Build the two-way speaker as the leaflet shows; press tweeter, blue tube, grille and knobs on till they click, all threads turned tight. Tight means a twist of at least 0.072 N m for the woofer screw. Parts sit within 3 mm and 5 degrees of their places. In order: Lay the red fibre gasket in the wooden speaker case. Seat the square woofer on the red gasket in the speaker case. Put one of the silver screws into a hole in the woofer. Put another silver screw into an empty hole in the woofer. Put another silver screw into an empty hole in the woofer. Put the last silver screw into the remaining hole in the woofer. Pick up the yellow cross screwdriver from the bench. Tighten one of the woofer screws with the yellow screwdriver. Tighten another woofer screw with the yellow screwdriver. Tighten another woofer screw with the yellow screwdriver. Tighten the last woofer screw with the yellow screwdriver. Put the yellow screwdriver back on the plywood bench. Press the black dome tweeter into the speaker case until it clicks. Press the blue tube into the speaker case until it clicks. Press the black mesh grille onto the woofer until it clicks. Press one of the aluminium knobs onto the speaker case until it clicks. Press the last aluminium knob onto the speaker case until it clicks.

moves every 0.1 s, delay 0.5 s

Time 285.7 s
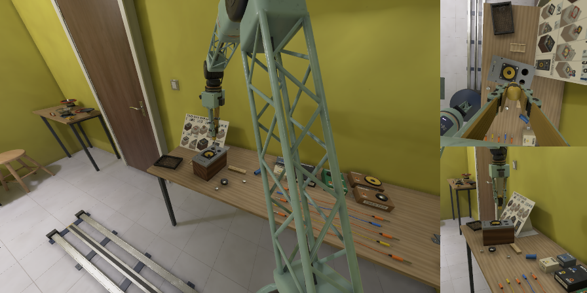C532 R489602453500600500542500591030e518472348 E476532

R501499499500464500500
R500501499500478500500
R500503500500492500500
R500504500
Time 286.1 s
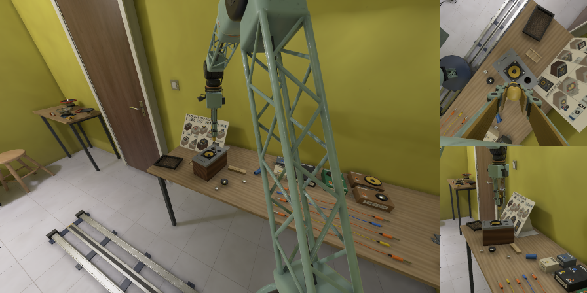C532 R489602453500600500483500599030e518472347 E476532

R500506500500503500500
R500504500500517500500
R499503501500532500500
R499503501500539500500
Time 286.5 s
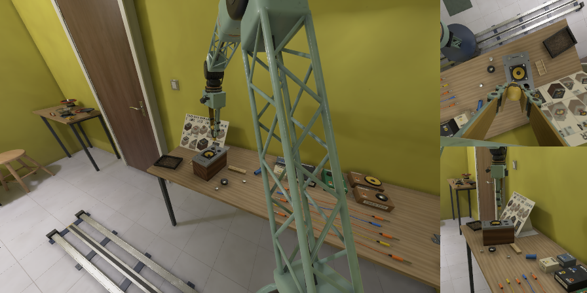C532 R489603452500600500444500583030e518471347 E476532

R500503501500540500500
R500503501500540501500
R501503502499540501500
R500503502499540501500
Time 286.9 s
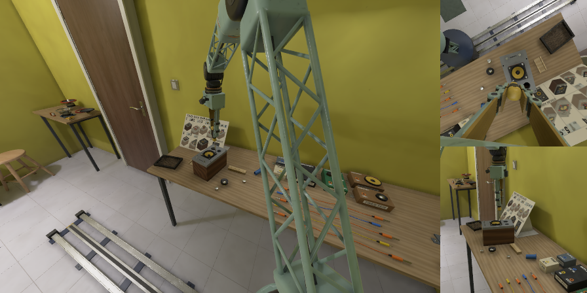C532 R489603452500600500459500591030e517472347 E476532

R500503501500540500500
R500503501500540500500
R501503501500540501500
R502503501499540501500
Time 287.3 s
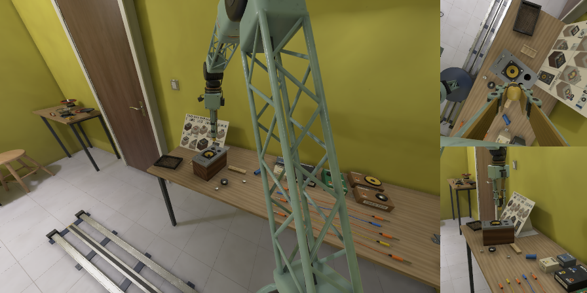C532 R489603453500600501518499598030e517472348 E476532

R501503501500540501500
R501503501500540500500
R501503501500540500500
R501503500500540501500
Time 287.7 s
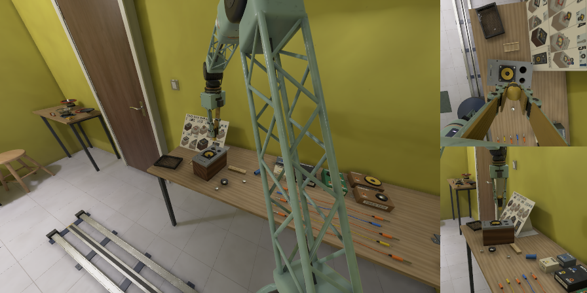C532 R489603454501600500571499570030e517472348 E476532

R501503500500540501500
R501503500500540501500
R501503500500540501500
R501503500500540501500
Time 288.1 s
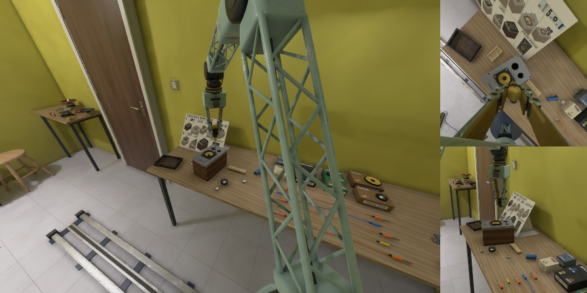C532 R490603454501600500599499517030e518473349 E476532

R501503499500540501500
R500503499500540500500
R500503499500540500500
R500503499500540500500
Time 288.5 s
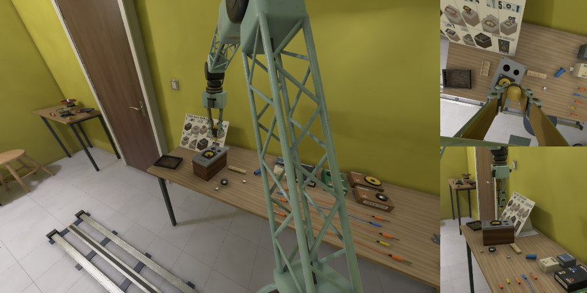C532 R491604454500600500590500457030e518472349 E476532

R501503499500540501500
R500503499500540501500
R500503499500541500500
R499503498500540500500
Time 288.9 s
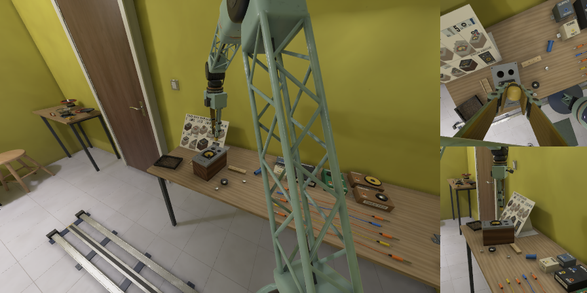C532 R491604454500600500549500413030e518472349 E476532

R499503498501540500500
R499503499500540500500
R499503499500540500500
R499503499500539500500
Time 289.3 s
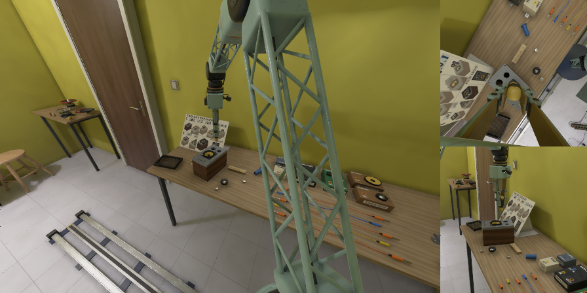C532 R492604453500600499490499400030e519472348 E476532

R499503499501526500500
R499503500500510500500
hold
hold
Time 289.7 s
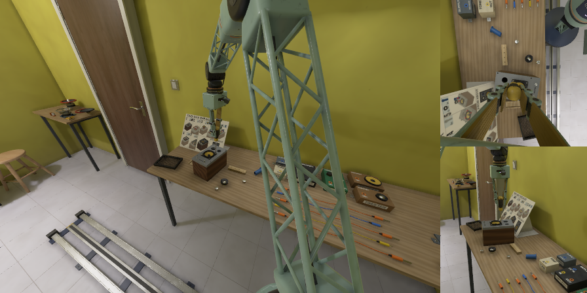C532 R491604452500600499435500424030e518472348 E476532

R500499500
R500496500
R500495500
R500497500500497500500
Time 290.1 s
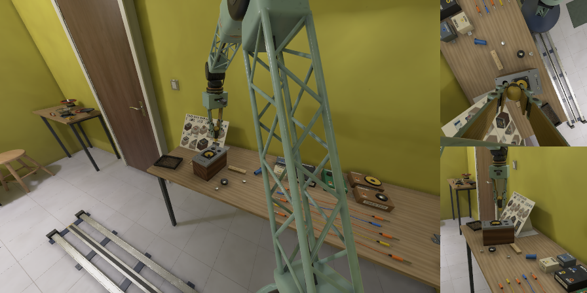C532 R491604452500600500415500448030e518471347 E476532

R500500501500483500500
R501500501500468500500
R501500501500462500500
R501500501500461500500
R500500502500461500500
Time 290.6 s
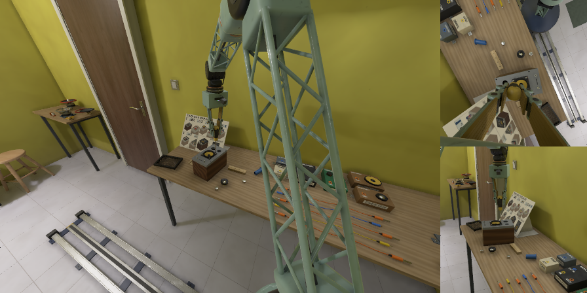C532 R491602452500600500415500448030e519471347 E476532

R500500502500462500500
R500500502500461500500
R500499502501461500500
R500499501501461500500
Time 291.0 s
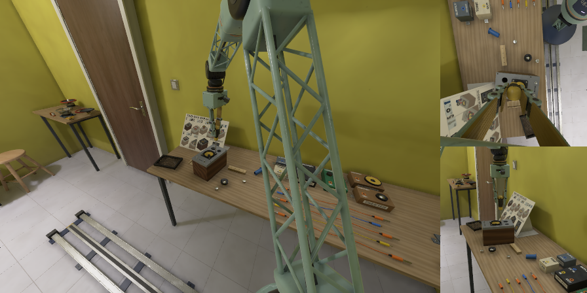C532 R491602452500600500443500418030e519471347 E476532

R499499501500461500500
R499500502500461500500
R499500501500461500500
R499500501500461500500
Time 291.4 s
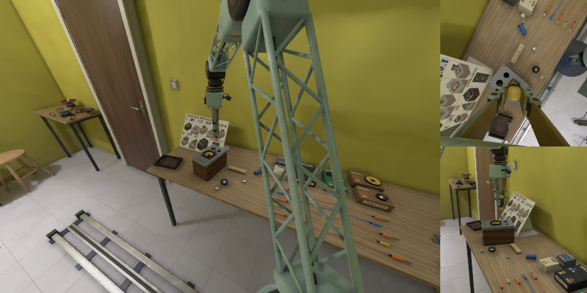C532 R492603453500600500500500400030e519472348 E476532

R498500501500461500500
R498500501500461500500
R498500500500461500500
R499500500500461500500
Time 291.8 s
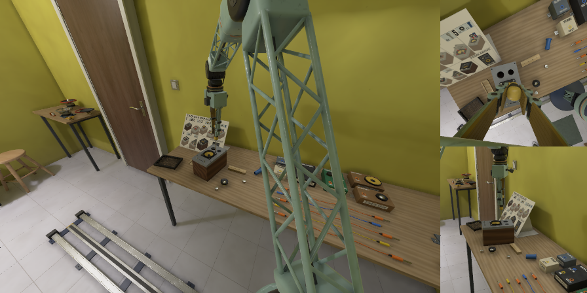C532 R491602454500600500557500418030e519472348 E476532

R499500500500461500500
R498499500500461500500
R498500499501461500500
R499500499501461500500
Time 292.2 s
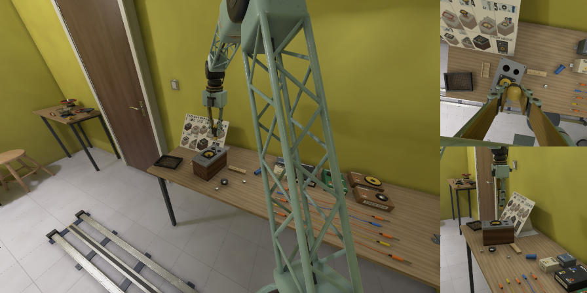C532 R491602454500600500594500466030e518472349 E476532

R499500499500461500500
R499499499500461500500
R499500498500460500500
R500499498500460500500
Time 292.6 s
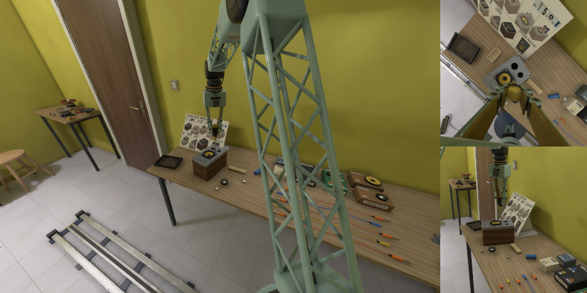C532 R490602454500600500597500526030e518473349 E476532

R500500499500461500500
R500499499500461500500
R500500498500461500500
R500500498500461500500
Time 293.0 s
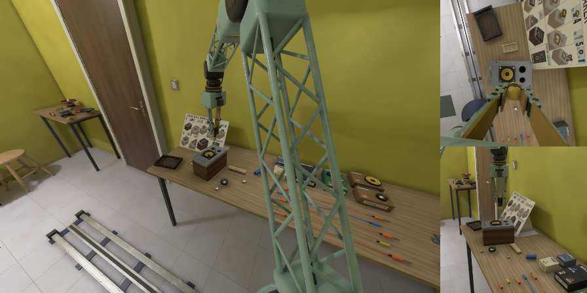C532 R489602453500600500565500576030e518472348 E476532

R500500499500461500500
R501499499500462500500
R501500499500475500500
R501502499500491500500
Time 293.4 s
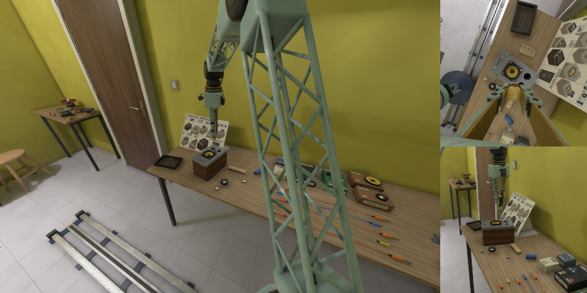C532 R489602453500600500508500600030e518472348 E476532

R500504500
R500506500
R500505499500500500500
hold
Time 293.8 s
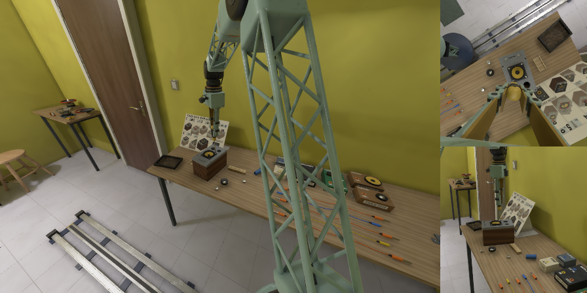C532 R489602452500600500450500587030e518472347 E476532

hold
hold
R499504501499515500500
R499504501500531500500
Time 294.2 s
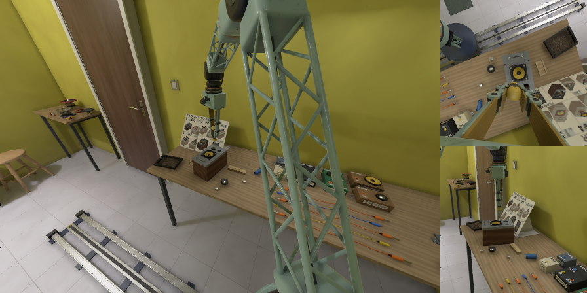C532 R489604452500600500443500582030e518472348 E476532

R499504501500537500500
R500504501500537500500
R500504502499537501500
R500504502500537501500
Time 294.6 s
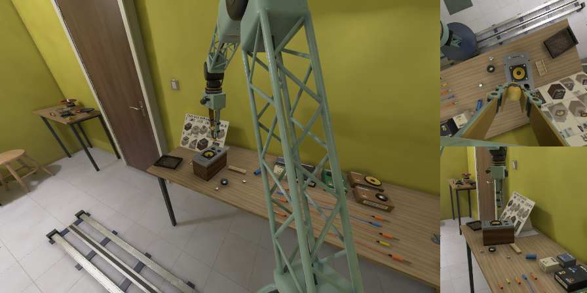C532 R489604452500600500443500582030e518472347 E476532

R500504501500537500500
R500504501500537500500
R501504501500537500500
R501504501500537501500
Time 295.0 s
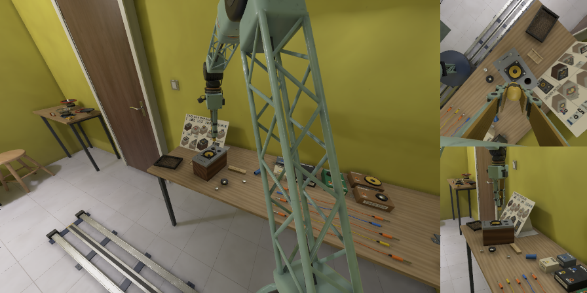C532 R489604453500600500491500600030e517472348 E476532

R501504501500537501500
R501504501499537500500
R501504501500537500500
R501504501500537500500
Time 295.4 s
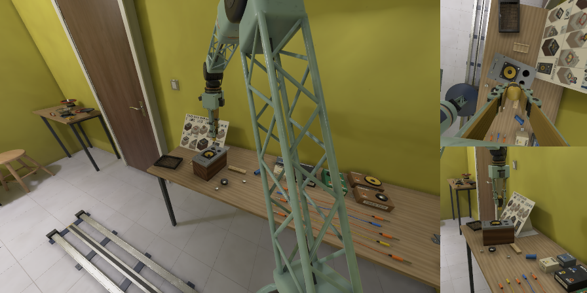C532 R489604453501600500545500589030e517472348 E476532

R501504500500537501500
R501504500500537501500
R501504500500537501500
R501504500499538500500
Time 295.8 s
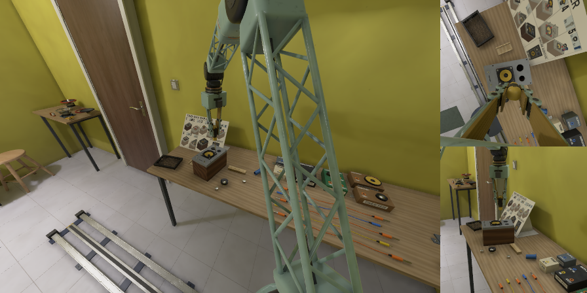C532 R490604454500600500586500551030e517473349 E476532

R501504500499537501500
R501504499500537501500
R501504499500538501500
R500504500500538500500
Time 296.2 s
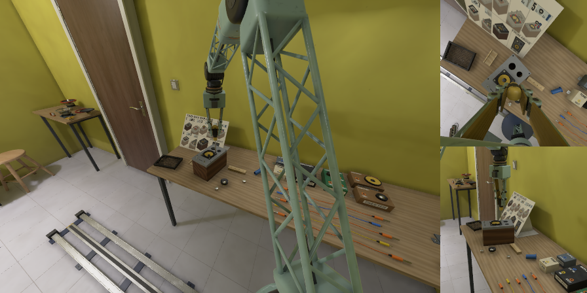C532 R490604454500600500600500497030e518472349 E476532

R500504499500538500500
R500504499500537500500
R500500501500497500500
hold
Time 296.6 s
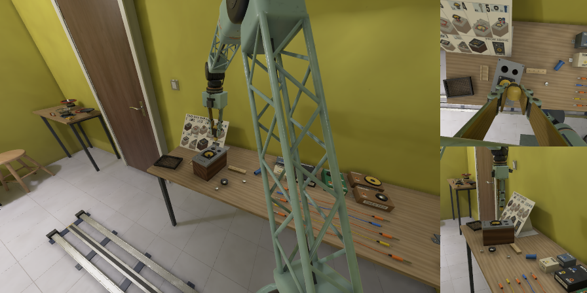C532 R491604454500600500583500444030e518472349 E476532

hold
hold
R500500500
R500500500500501500500
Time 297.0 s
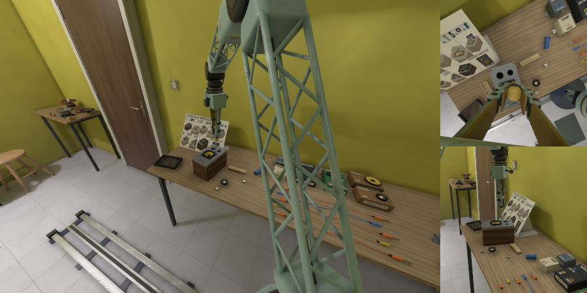C532 R491604454501600500542500409030e518472349 E476532

R500502499500513500500
R500503499500528500500
R500504499500524500500
hold
hold
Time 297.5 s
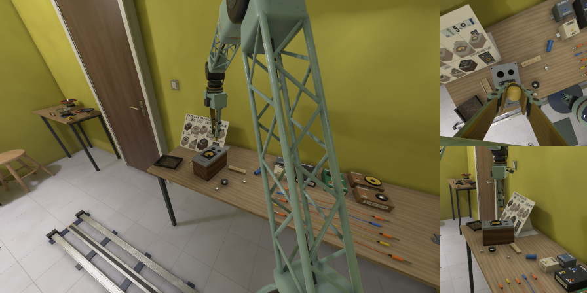C532 R491604454500600500555499417030e518472349 E476532

R500503500500495500500
R500500501500488500500
R500491500500490500500
R503481498
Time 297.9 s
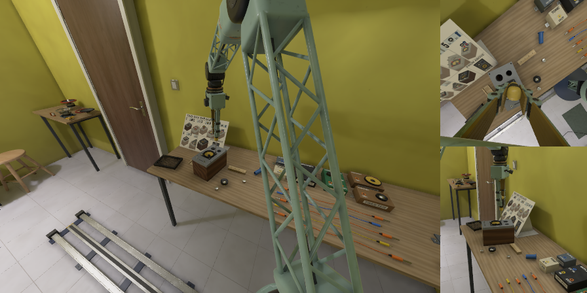C532 R491604453501600500531500405030e518472349 E476532

R520480487502499498500
R539488475504498495500
R550499469504496494500
R552510469504495493500
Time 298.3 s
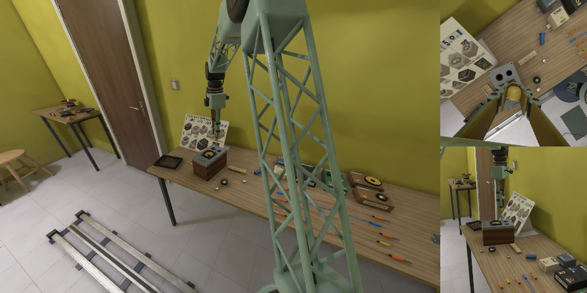C532 R491604454500600500539500408030e518472349 E476532

R551522472503495493500
R549527473502495493500
R548532475502495493500
R547534475502494493500
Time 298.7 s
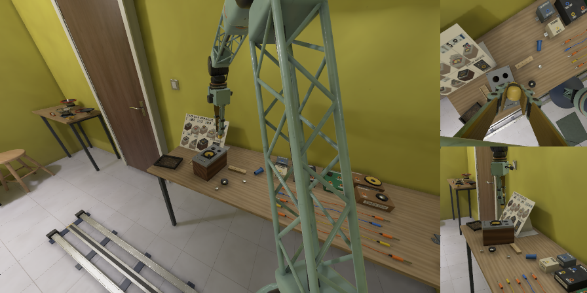C532 R500597448503600503543501410030e522466340 E476532

R545534475502493493500
R545535476501492493500
R545536476501491494500
R544536476501491495500
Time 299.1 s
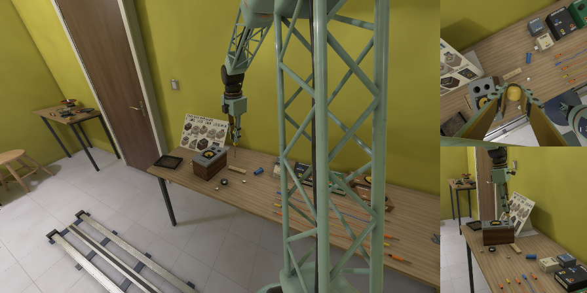C532 R522605436510599511550504414030e530459328 E476532

R539533478500491497500
R532529482500493497500
R519526489499496498500
R506521496
